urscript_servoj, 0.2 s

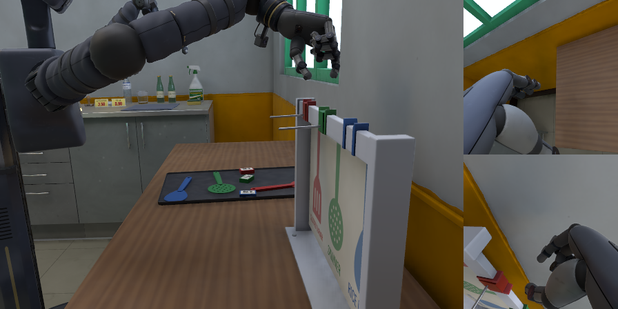R joints 124 72 -103 82 47 -89 10, 517 -652 358, -23 -61 -76, 92 -39 3, 20, tips 15 22 124, 15 71 126, 6 43 74, -10 40 66, -21 39 59. L joints 120 56 -77 93 87 -98 36, 527 308 438, 0 0 -100, -100 0 0, 96, tips 15 12 123, 21 -106 124, 4 -106 125, -13 -107 122, -28 -104 102. Torso joints 641. Base. Camera 59 -1209 377, 42 87 -24, 90 -44 -3
servoj([2.1587, 1.2603, -1.8031, 1.4297, 0.8186, -1.5471, 0.1795]) # right
rq_move(202) # right
set_thumb([0.015, 0.022, 0.124]) # right
set_index([0.015, 0.071, 0.126]) # right
set_middle([0.006, 0.043, 0.074]) # right
set_ring([-0.010, 0.040, 0.066]) # right
set_little([-0.021, 0.039, 0.059]) # right
servoj([2.0957, 0.9837, -1.3401, 1.6309, 1.5112, -1.7047, 0.6359]) # left
rq_move(0) # left
set_thumb([0.015, 0.012, 0.123]) # left
set_index([0.021, -0.106, 0.124]) # left
set_middle([0.004, -0.106, 0.125]) # left
set_ring([-0.013, -0.107, 0.122]) # left
set_little([-0.028, -0.104, 0.102]) # left
set_torso([0.641])
set_base([0.000, 0.000, 0.0000])

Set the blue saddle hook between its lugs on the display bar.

servoj([2.0990, 1.1619, -1.7846, 1.4405, 0.8379, -1.5632, 0.2603]) # right
rq_move(201) # right
set_thumb([0.016, 0.022, 0.124]) # right
set_little([-0.021, 0.040, 0.059]) # right
set_base([0.000, 0.000, -0.0005])
